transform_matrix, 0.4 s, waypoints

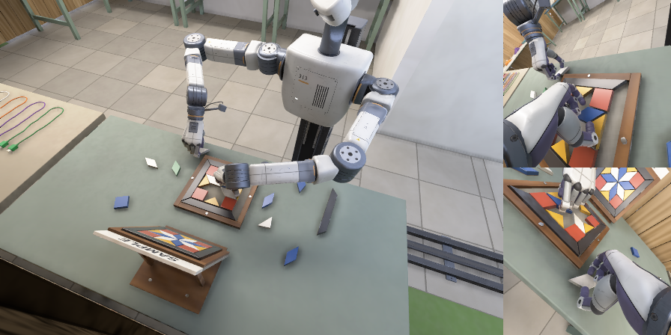R 480 -300 9, 0 -1 -100, 91 41 0, 15, tips 17 25 107, 17 66 108, 7 44 71, -10 40 63, -21 39 57. L 553 -89 17, 0 2 -100, 55 83 2, 23, tips 16 -20 106, 16 -73 108, 7 -43 73, -9 -40 64, -22 -39 58. Base. Camera 972 234 786, -54 -31 -78, -53 85 3
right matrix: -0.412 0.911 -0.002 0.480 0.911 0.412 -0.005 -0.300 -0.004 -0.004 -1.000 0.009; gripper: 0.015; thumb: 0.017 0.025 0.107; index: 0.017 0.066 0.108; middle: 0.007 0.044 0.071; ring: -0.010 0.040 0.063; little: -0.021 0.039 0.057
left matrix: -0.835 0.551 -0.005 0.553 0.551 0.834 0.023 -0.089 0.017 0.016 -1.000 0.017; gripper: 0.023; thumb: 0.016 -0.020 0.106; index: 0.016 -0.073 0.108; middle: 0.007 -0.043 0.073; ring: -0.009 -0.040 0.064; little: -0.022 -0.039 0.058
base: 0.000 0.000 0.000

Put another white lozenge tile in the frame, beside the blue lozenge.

right matrix: -0.491 0.871 -0.008 0.489 0.871 0.491 -0.004 -0.272 0.001 -0.009 -1.000 0.046; gripper: 0.000; thumb: 0.018 0.031 0.104; index: 0.018 0.059 0.106; middle: 0.007 0.044 0.066; ring: -0.010 0.040 0.058; little: -0.021 0.039 0.054
left matrix: -0.844 0.537 -0.005 0.549 0.536 0.844 0.023 -0.068 0.017 0.017 -1.000 0.038; thumb: 0.016 -0.020 0.107; middle: 0.007 -0.044 0.073; ring: -0.009 -0.040 0.066; little: -0.021 -0.039 0.059
